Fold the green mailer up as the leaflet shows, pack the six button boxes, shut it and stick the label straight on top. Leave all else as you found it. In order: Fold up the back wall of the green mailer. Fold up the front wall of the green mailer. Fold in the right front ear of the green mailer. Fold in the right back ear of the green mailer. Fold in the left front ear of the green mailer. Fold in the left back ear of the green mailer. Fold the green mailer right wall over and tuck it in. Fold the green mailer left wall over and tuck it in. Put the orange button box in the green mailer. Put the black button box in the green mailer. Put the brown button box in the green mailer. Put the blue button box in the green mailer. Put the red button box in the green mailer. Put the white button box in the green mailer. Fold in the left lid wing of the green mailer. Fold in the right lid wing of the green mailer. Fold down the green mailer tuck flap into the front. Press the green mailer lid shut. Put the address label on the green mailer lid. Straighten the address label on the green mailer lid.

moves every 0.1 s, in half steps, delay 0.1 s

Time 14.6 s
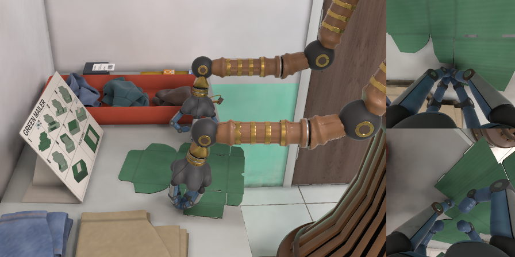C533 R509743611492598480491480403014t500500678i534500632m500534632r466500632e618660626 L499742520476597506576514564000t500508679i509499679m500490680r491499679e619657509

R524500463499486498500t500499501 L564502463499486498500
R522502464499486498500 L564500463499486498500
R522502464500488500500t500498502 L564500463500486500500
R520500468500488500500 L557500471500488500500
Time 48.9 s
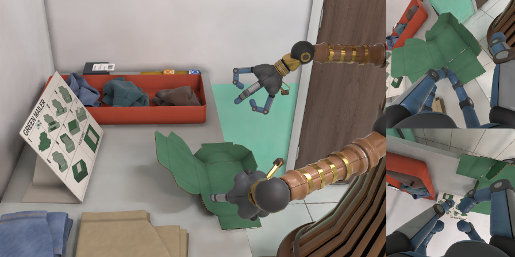C533 R547701616426567497470462412014t500500679i534500632m500534632r466500632e704647624 L540717502485564575598500519183t500626672i507500678m500423689r494500678e639662504

Lt500512491m500490497
Lt500507494m500489497
Lm500487496
Lm500486496
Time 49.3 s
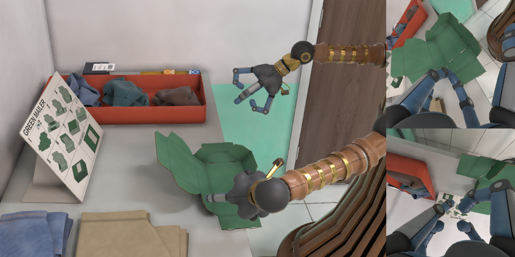C533 R547701616426567497470462412014t500500679i534500632m500534632r466500632e704647624 L540717502485564575598500519195t500643660i507500678m500411686r494500678e639662504

Lm500487495
Lm500487495
Lm500488495
Lm500488494
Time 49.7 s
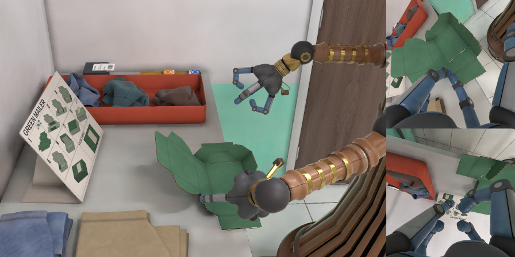C533 R547701616426567497470462412014t500500679i534500632m500534632r466500632e704647624 L540717502485564575598500519195t500646657i507500678m500394681r494500678e639662504

Lm500489494
Lm500489494
Lm500488493
Lm500488493
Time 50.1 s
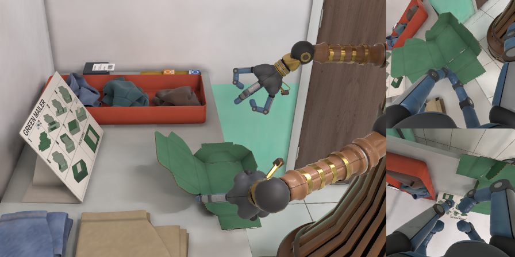C533 R547701616426567497470462412014t500500679i534500632m500534632r466500632e704647624 L540717502485564575598500519195t500646657i507500678m500380674r494500678e639662504

Lm500489493
Lm500490493
Lm500491493
hold
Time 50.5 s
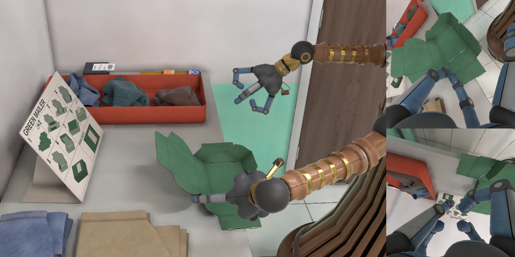C533 R547701616426567497470462412014t500500679i534500632m500534632r466500632e704647624 L540717502485564575598500519195t500646657i507500678m500368667r494500678e639662504

hold
hold
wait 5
Rt500494503i501500505m500501505r499500505
Rt500467510i512500525m500512525r489500525
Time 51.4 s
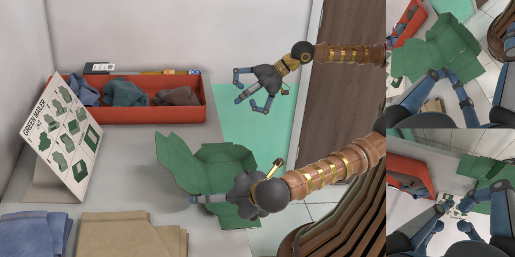C533 R547701616426567497470462412014t500500679i534500632m500534632r466500632e704647624 L540717502485564575598500519195t500646657i507500678m500361661r494500678e639662504

Rt500428511i540500544m500540544r460500544
Rt500414502i560500541m500560541r440500541
Rt500422490i558500522m500558522r441500523
Rr464500505
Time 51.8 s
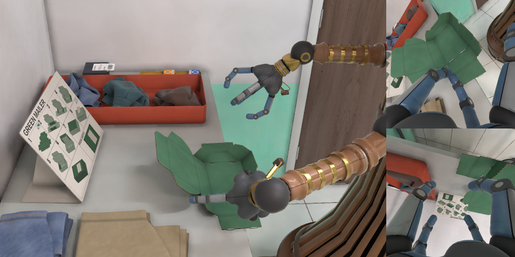C533 R547702616426567497470462412138t500422689i580500679m500580679r420500679e704647624 L540717502485564575598500519195t500646657i507500678m500361661r494500678e639662504

Ri520500498m500520498r480500498
hold
Rt500497499
hold
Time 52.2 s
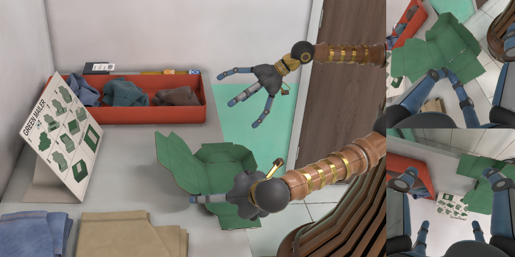C533 R547701616426567497470462412196t500391679i608500679m500608679r392500679e704647624 L540717502485564575598500519195t500646657i507500678m500361661r494500678e639662504

Rt500500499
R504500502t500508500i496500500m500496500r504500500 L501502502
R508508502t500513500i491500500m500490500r510500500 L500522507503500501500
R513518501t500513500i488500500m500488500r513500500 L499542513507500500500
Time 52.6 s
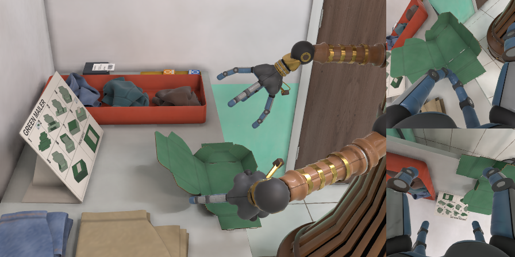C533 R548702616426567497470462412196t500391679i608500679m500608679r391500679e704647624 L540718502485564575598500519195t500646657i507500678m500361661r494500678e639662504

R513522501t500509500i488500500m500488500r512500500 L497550518507500500500
R513522501t500506500i488500500m500488500r512500500 L498548523506500501500
R513522501t500504500i488500500m500488500r512500500 L499544529506500501500
R514522503t500505500i488500500m500488500r512500500 L497538533504498502500
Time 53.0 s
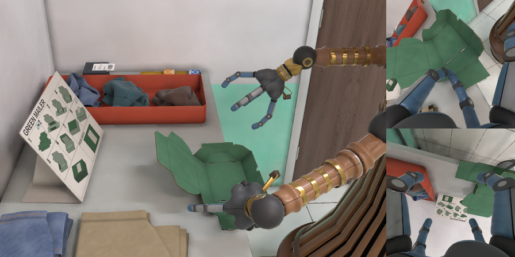C533 R550706616426567497470462412168t500406679i593500679m500593679r407500679e706646625 L539728506485560579598500518195t500646657i507500678m500361661r494500678e636661504

R514522503t500506500i488500500m500488500r512500500 L497532540504498502500
R514520503t500508500i488500500m500488500r512500500 L496526545503500501500
R514520503t500509500i488500500m500488500r512500500 L495518548503500501500
R513522501t500509500i488500500m500488500r512500500 L495512551
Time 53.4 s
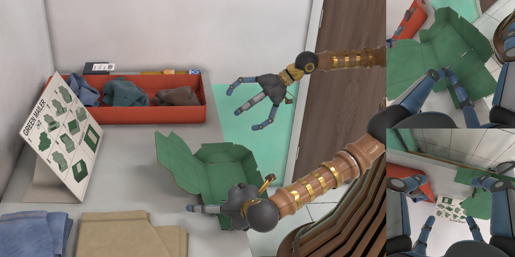C533 R553712616426567497470462412143t500414679i577500679m500577679r423500679e707645625 L538736516485556581598500519195t500646657i507500678m500361661r494500678e635661504

R511522502t500509500i488500500m500488500r512500500 L497508554503500501500
R511520502t500509500i488500500m500488500r512500500 L497504552
R508510502t500510500i488500500m500488500r512500500 L499502539501498502500
Rt500511500i488500500m500488500r512500500 L498500527
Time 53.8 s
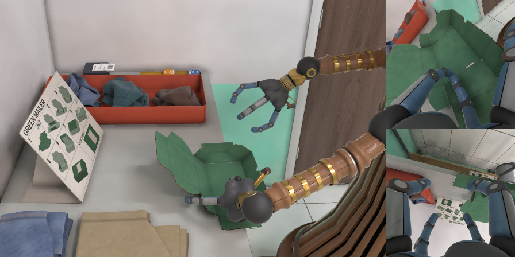C533 R555716617426567497470462412118t500426679i563500679m500563679r437500679e708644625 L537738528485555582598500519195t500646657i507500678m500361661r494500678e637662506

Rt500512500i488500500m500488500r512500500 L500498514
Rt500512500i488500500m500488500r512500500
Rt500512500i495500500m500495500r505500500
Rt500512500i495500500m500495500r505500500
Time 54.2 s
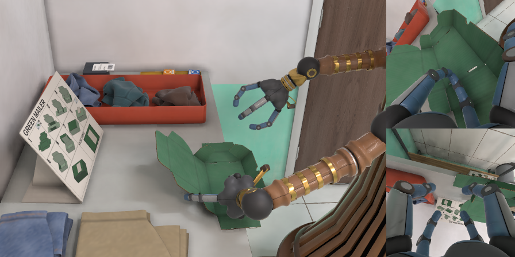C533 R555716617426567497470462412089t500440679i549500679m500549679r451500679e709644625 L536738530484555582598500519195t500646657i507500678m500361661r494500678e639662506

Rt500512500
Rt500504499i491500498m500491498r509500498
Rt500501500i499500500m500499500r501500500
Rt500502499i497500499m500498499r502500499 Lt500482514m500512509r496500500
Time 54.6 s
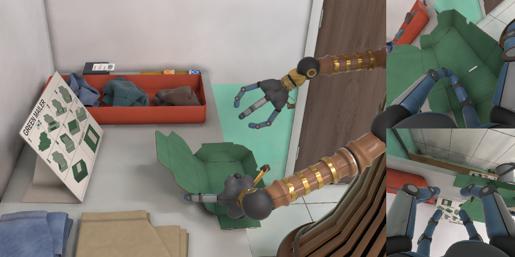C533 R555716617426567497470462412074t500452679i545500679m500545679r455500679e709644625 L536738530484555582598500519195t500646657i507500678m500361661r494500678e639662506

Rt500513497i487500496m500487496r513500496 Lt500472518m500515510r493500502
Rt500501501i502500501m500502501r498500501 Lm500516509r493500501
Rt500501500i500500501m500499500r500501500 Lt500492505m500516509r493501501
Rt500496502i509500503m500509503r491500503 Lt500481506m501516507r493502500
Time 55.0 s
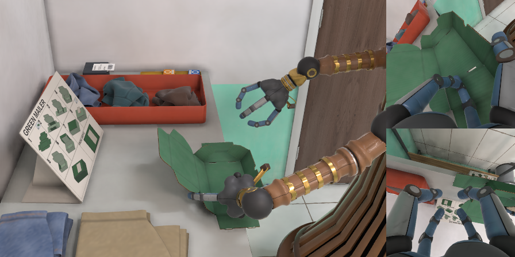C533 R555716617426567497470462412062t500457678i539500677m500539677r461500677e708644625 L536737530484555582598500519195t500624672i480500658m500375670r478499684e639662506

Ri505500501m500505501r495500501 Lt500478507m501517507r493504500
Lt500480507m501517506r493504500
Lm501517506r493505500
L504510500501500502500t500492503m501517505r493504500
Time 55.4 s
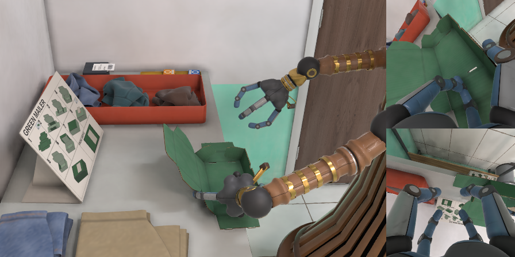C533 R555716617426567497470462412071t500455679i545500679m500545679r455500679e708644625 L536737530484555582598500519195t500607678i475501653m500392678r477501682e638662506

Lt500489502m501517504r493502500
Lt500487502m501518503r493501500
hold
hold
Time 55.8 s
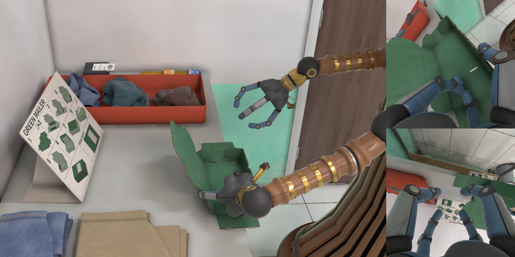C533 R555716617426567497470462412071t500455679i546500679m500545679r455500679e708644625 L536737530484555582598500519164t500596681i473501650m501412683r478501679e638662506

Lt500486500m499518501r492499500
Lt500469502m498518501r493498500
Lr493497499
Lt500476501m498510500r491497501
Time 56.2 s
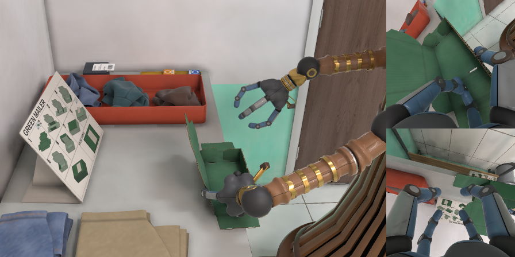C533 R555716617426567497470462412071t500455679i546500679m500545679r455500679e708644625 L536737531484555582598500519143t500586681i472501649m500424684r478500676e639662506

Lr488502503
Lr484507506
Lr484512506
hold
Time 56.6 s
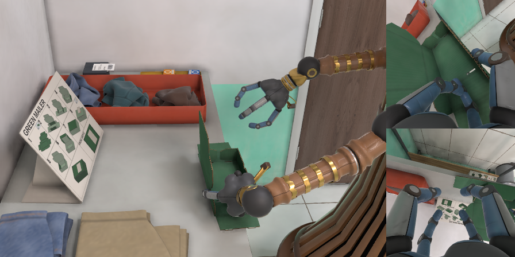C533 R555716617425567497470462412071t500455679i546500679m500545679r455500679e708644625 L536736530484555582598501519132t500580682i470499647m499428684r477496675e639662506

hold
hold
L505514497502502499500
L508514497502506499500
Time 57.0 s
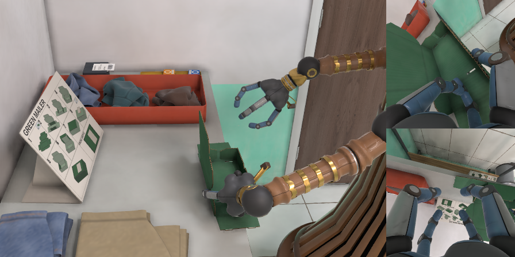C533 R555716617425567497470462412071t500455679i546500679m500545679r455500679e708644625 L536736530484555582598501519132t500580682i470500647m498428684r477497675e639662506

L509514499503508498500
L512514500503510498500
hold
hold
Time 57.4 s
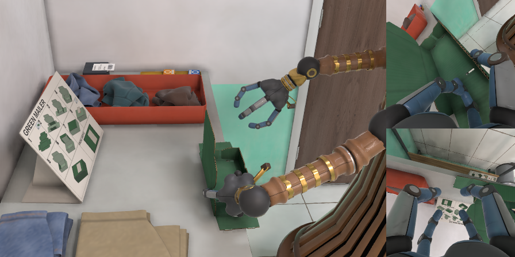C533 R555716617426567497470462412071t500455679i546500679m500545679r455500679e708644625 L537736530488556582599501513129t500577683i470500647m498428684r477498676e637662506

L509508499
L512504500
L515504502
L521506503
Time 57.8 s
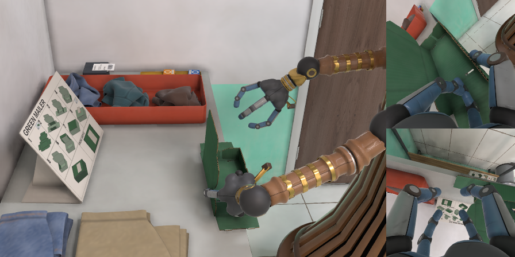C533 R555716617426567497470462412071t500455679i546500679m500545679r455500679e708645625 L538736530489556582599501513128t500574683i469500647m497426684r475500676e638662506

L518510503m501509500r492500504
L513514501r490500505
Lt500491500r488501505
Lt500491500m500510500r484503506
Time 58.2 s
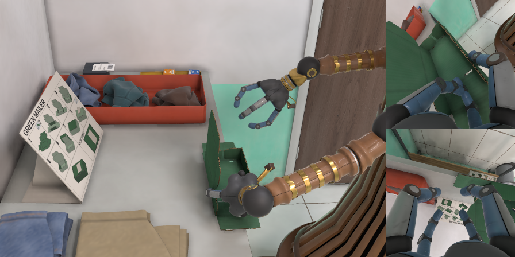C533 R555716617426567497470462412071t500455679i546500679m500545679r455500679e708644625 L540736530489556582599501512128t500571683i470500647m498424684r476498677e640662506

Lm500510500r483505506
Lt500491499r483507505
Lt500515498i499500500m500500501r483509505
Lt500524496i500499500m500499500r483510505
L509514503t500526496i500500499r483511505
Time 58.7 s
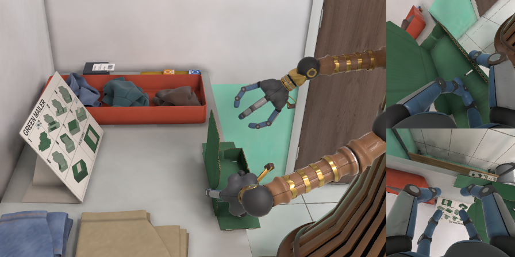C533 R555716617426567497470462412071t500455679i546500679m500545679r455500679e708644625 L540736530489556582599501512135t500578682i470500647m498423684r476500677e639662506

Lt500524494i500500499m500502499
Lt500511497m500506499
Lt500494501m500509499r483508505
hold
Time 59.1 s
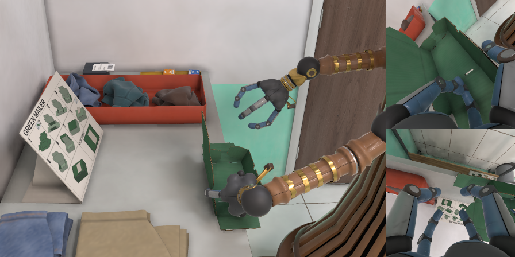C533 R555716617426567497470462412071t500455679i546500679m500545679r455500679e708644625 L539736530489556582599501512164t500605677i471501647m498421684r476501677e639662506

Lt500477505m500502501r493497502
Lt500475504m500502502r488496503
Lt500474503m500503502r486495504
Lt500476501m499507502r485496505
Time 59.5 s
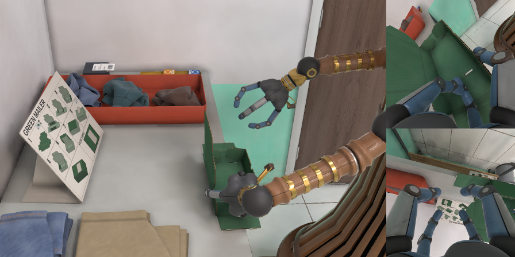C533 R555716617426567497470462412071t500455679i546500679m500545679r455500679e708644625 L540737530490556582599501512140t500580682i471500647m499420684r477499676e639662506

Lt500486501m499511501r484498506
Lt500500501m498514500r484500506
hold
Lt500515498m500502499r493503502
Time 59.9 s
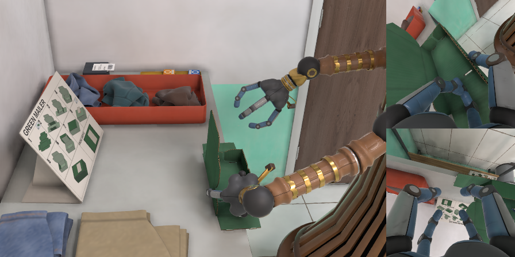C533 R555716617425567497470462412071t500455679i546500679m500545679r455500679e708644625 L540736530489556582599501512130t500572683i471499648m499423685r476498677e640662506

Lt500522496i500499500m500491499r487504503
Lt500524495i500499500m500487499r487504504
Lt500524493m499488499r485505505
Lt500514496m499493500r484505506
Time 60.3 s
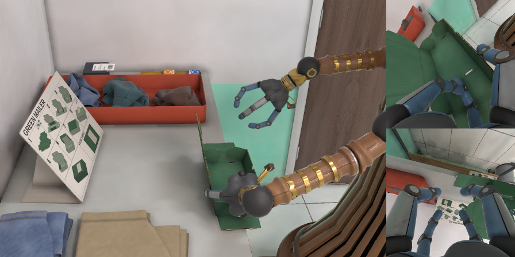C533 R555716617426567497470462412071t500455679i546500679m500545679r455500679e708644625 L540737530489556582599501512164t500597679i471499648m499413684r478499676e639662506

Lt500496501m499501501r484506506
Lt500485505m500509503r484506506
hold
Lt500476505m502512501r489500503
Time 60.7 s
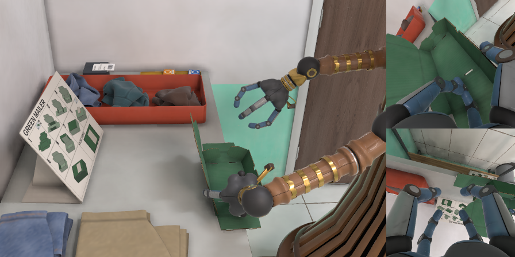C533 R555716617426567497470462412071t500455679i546500679m500545679r455500679e708644625 L540736530490556582599501512166t500598679i471499648m498412685r476500677e639662506

L508512505t500474503m502508500r488500503
Lt500473502m502505500
Lt500484500m501504499r486501504
Lt500500499m500503499r485502505
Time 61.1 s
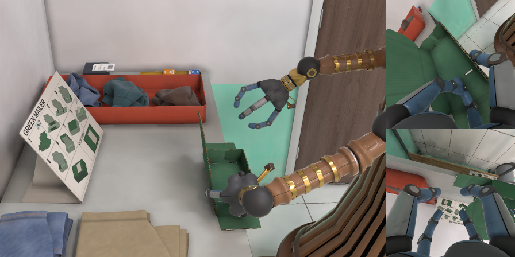C533 R555716617426567497470462412071t500455679i546500679m500545679r455500679e708644625 L540737530490556582599501512136t500573683i471499648m500417685r478499676e639662506

Lt500515498m499503499r484504506
hold
Lt500521497m499501501r487502504
Lt500519497m498501502r485502505
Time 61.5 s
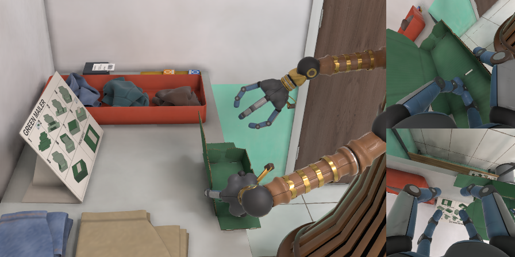C533 R555716617426567497470462412071t500455679i546500679m500545679r455500679e708644625 L540737530490556582599501512149t500586681i471499648m499417684r477500677e639662506

Lt500515497m498504502r484502505
Lt500503500m499506502
Lt500490502m500507501r483503506
Lt500483504m500508501
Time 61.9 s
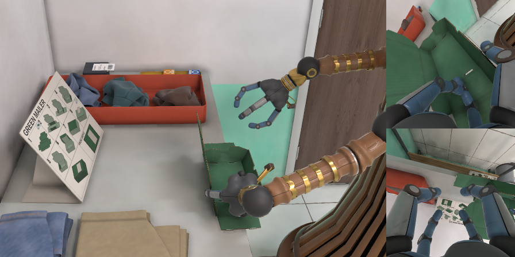C533 R555716617426567497470462412071t500455679i546500679m500545679r455500679e708644625 L540737530489556582599501512165t500602679i471499648m498417686r477500677e639662506

hold
Lt500485502m501499499r489500503
Lt500487500m502495497r488500503
Lt500489499m502493497
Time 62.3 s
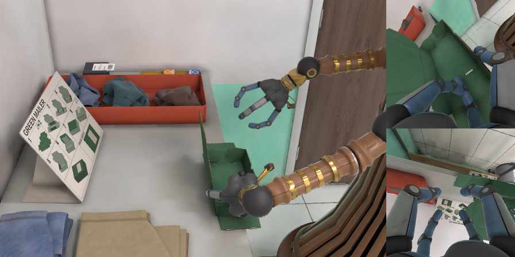C533 R555716617426567497470462412071t500455679i546500679m500545679r455500679e708644625 L540737530489556582599501512147t500584682i471499648m498417685r477499677e639662506

Lt500496498m502495497r486502504
Lt500506499m501500499r484503506
Lt500514499m500507501r484504506
hold
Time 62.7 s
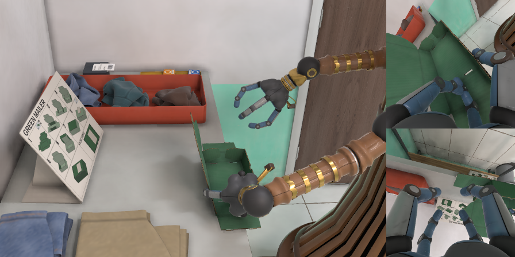C533 R555716617426567497470462412071t500455679i546500679m500545679r455500679e708644625 L540737530489556582599501512151t500583680i471499648m500412682r477499677e639662506

Lt500505501m498507503r488501504
Lt500499502m497507503r486501504
Lt500493503m496507503r485501505
Lt500490503m496508503
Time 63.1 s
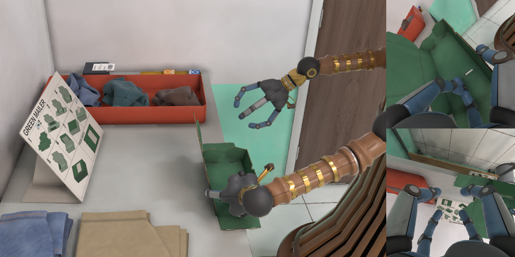C533 R555716617426567497470462412071t500455679i546500679m500545679r455500679e708644625 L540737530489556582599501512157t500592681i471499648m498415685r477500677e639662506

Lt500487502m497510502r484502506
Lt500489500m499510501r483502506
hold
hold
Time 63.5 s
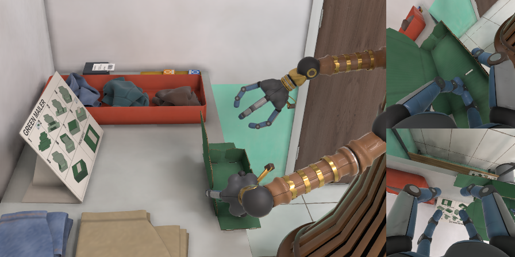C533 R555716617426567497470462412071t500455679i546500679m500545679r455500679e708644625 L540736530489556582599501512140t500580683i472499648m496420686r476500678e639662506

hold
R506532498501500502500
R512566497502502506500
R507576496502500511500e491506501
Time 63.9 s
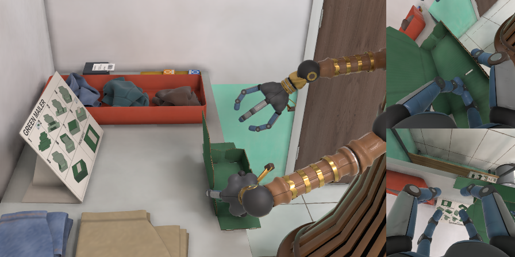C533 R556719617425566497470463412071t500455679i546500679m500546679r454500679e708645625 L540736530489556582599501513139t500579683i472499648m497420686r476500678e640662506

R498576494503498512500e480512506
R487574494503498512500
R476566496503498512500
R469544496503498508500e459522495
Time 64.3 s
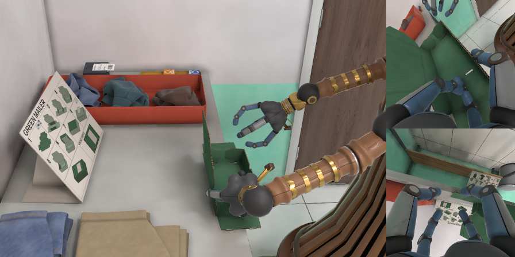C533 R555736615420560498474462411071t500455679i546500679m500545679r454500679e704647624 L540736530489556582599501513138t500579683i472499648m497420686r476500678e640662506

R470522493502498503500e465518501
R471508495e472516501
R470502498e475514502
R467498497500500500500e475512502
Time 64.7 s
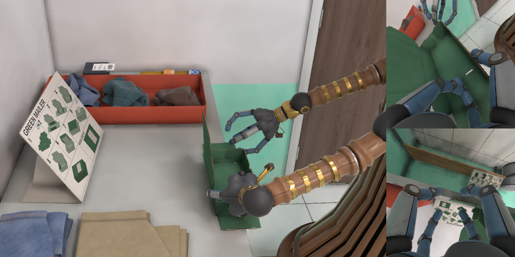C533 R547743614417556498477462410071t500455679i546500679m500545679r454500679e696651623 L540737530489556582599501513138t500579683i472499648m497421686r476500678e640662506

R469496496
R477498498
R483492499
R491462497502498499500
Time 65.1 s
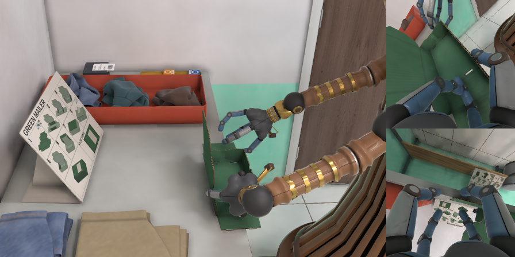C533 R541742614417556498477462410071t500455679i546500679m500545679r454500679e691654623 L540737530489556582599501513138t500579683i472499648m497421686r476500678e640662506

R496432493503494501500
R498422482503486498500
R496426472504482495500
R494434461500482493500i499501499
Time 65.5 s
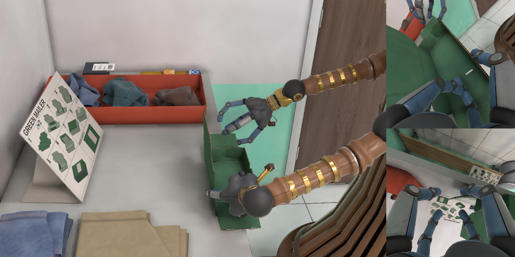C533 R539728610418557493483465408071t500455679i546499679m500545679r454500679e693653630 L540736530489556582599501512138t500579683i472499648m496421686r476500678e639662506

R493442452494484487500
R490452444490490478500
R487464439488496470500i498502500
R491478437488504467500i498502500
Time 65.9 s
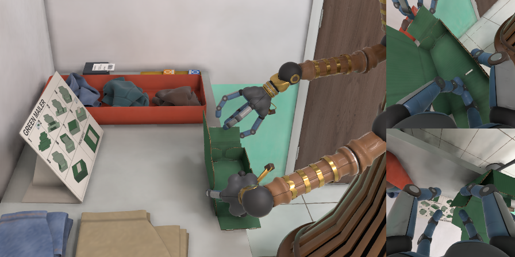C533 R538717599428567483487463408071t500455679i547499679m500546679r454500679e689654639 L540736530489556582599501512138t500579683i472499648m496421686r476500678e639662506

R493488441489510469500i498502500
R494498457492512472500i498502500
R495504470492510477500i499502500
R495508477492510477500i499503500
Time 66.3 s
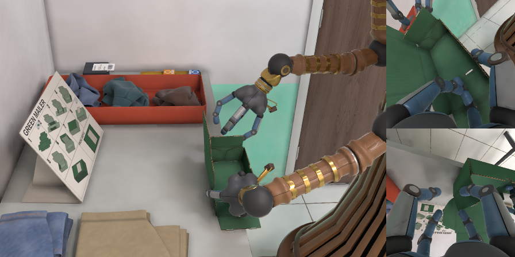C533 R537715588443580482472461412071t500455679i544498679m500546679r454500679e677659635 L540737530489556582599501512138t500579683i472499648m496421686r477500678e639662506

R494512480492512477500
R494516480493512478500i501504500
R497520481496512479500i502504500
R499522484496514479500i503504501
